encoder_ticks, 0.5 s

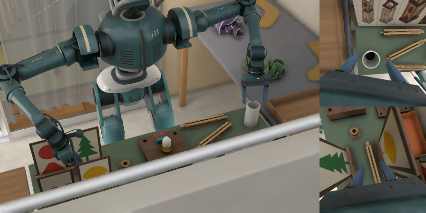R joints 75 81 -84 102 -73 65 -72, 433 -356 125, 16 41 -90, 99 -7 14, 46. L joints 58 101 -69 123 -92 61 8, 358 425 141, 30 -9 -95, -26 -97 1, 80. Torso joints 374. Base. Camera 1559 -474 1378, -70 27 -66, 36 93 0
2902,2968,1096,3210,1217,2793,1223,46,2712,3201,1267,3443,997,2739,2142,80,374,0,0,2048

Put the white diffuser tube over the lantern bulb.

2869,2874,1020,3010,1342,2825,1040,46,2713,3201,1268,3443,998,2740,2143,80,374,0,0,2048
